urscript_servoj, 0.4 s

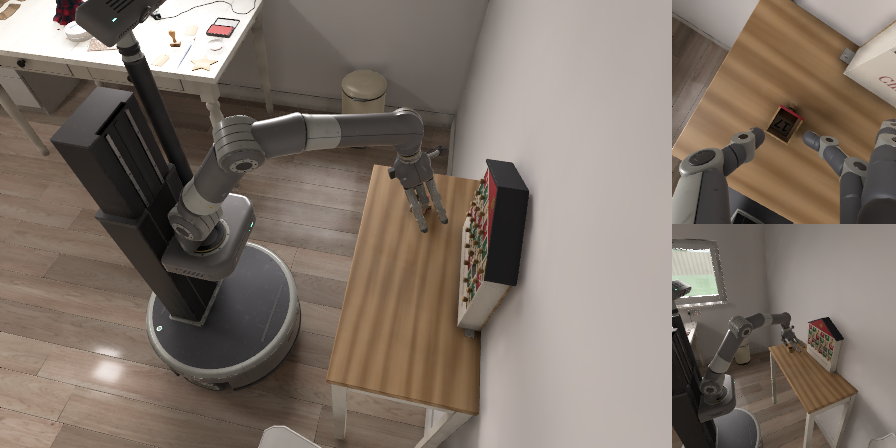R joints 11 27 43 85 -40 71 74, 661 225 71, 23 12 -96, 51 -86 2, 51, tips 0 -38 176, 30 123 159, 0 36 178, -30 125 157. Torso joints 463. Base. Camera 627 -616 1050, -14 56 -81, 97 24 -1
servoj([0.1903, 0.4740, 0.7451, 1.4772, -0.7000, 1.2375, 1.2910])
rq_move(170)
set_thumb([0.000, -0.038, 0.176])
set_index([0.030, 0.123, 0.159])
set_middle([0.000, 0.036, 0.178])
set_ring([-0.030, 0.125, 0.157])
set_torso([0.463])
set_base([0.000, 0.000, 0.0000])

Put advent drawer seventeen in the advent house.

servoj([-0.0620, 0.6626, 0.5438, 1.1005, -0.8648, 1.7211, 1.5111])
set_index([0.030, 0.125, 0.156])
set_base([0.000, 0.000, 0.0005])
